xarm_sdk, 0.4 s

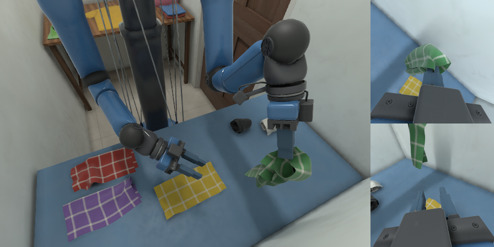R 499 32 917, 57 74 -35, 79 -61 0, 33. L 589 186 1095, 57 3 -82, 52 -79 33, 2. Base. Camera 694 -95 1444, -57 22 -79, 33 94 2
right.set_servo_cartesian([498.9, 31.9, 917.4, 179.4, -69.4, 52.8])
right.set_gripper_position(302)
left.set_servo_cartesian([588.7, 186.1, 1094.5, 158.2, -27.9, 43.6])
left.set_gripper_position(17)
base.move(0.0, 0.0, 0.0)

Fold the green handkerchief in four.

right.set_servo_cartesian([493.3, 40.9, 922.3, 178.1, -70.9, 50.9])
left.set_servo_cartesian([590.0, 177.2, 1094.3, 152.8, -22.7, 57.8])
left.set_gripper_position(0)
base.move(0.0, -0.1, 0.0)
